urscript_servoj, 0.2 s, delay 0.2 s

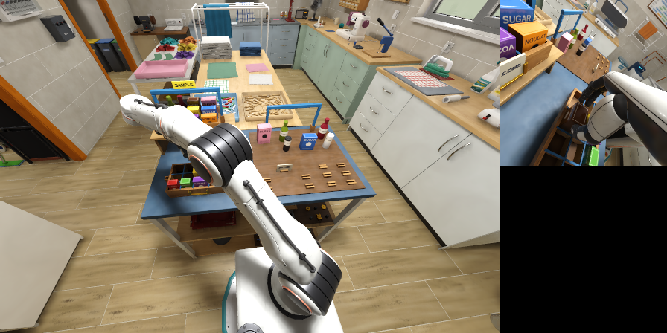R joints -43 41 63 -73 128 88, 572 321 133, 1 -2 -100, 0 -100 2, 62, tips 21 25 176, 34 108 178, 9 108 178, -14 57 88, -30 56 81. Torso joints 484. Base. Camera 19 150 686, 64 -7 -76, -11 -99 0
servoj([-0.7535, 0.7122, 1.1080, -1.2767, 2.2283, 1.5393])
rq_move(140)
set_thumb([0.021, 0.025, 0.176])
set_index([0.034, 0.108, 0.178])
set_middle([0.009, 0.108, 0.178])
set_ring([-0.014, 0.057, 0.088])
set_little([-0.030, 0.056, 0.081])
set_torso([0.484])
set_base([0.000, 0.000, 0.0000])

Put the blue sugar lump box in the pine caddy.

servoj([-0.7540, 0.7054, 1.0763, -1.3202, 2.2887, 1.4814])
rq_move(139)
set_ring([-0.014, 0.057, 0.093])
set_little([-0.030, 0.056, 0.084])
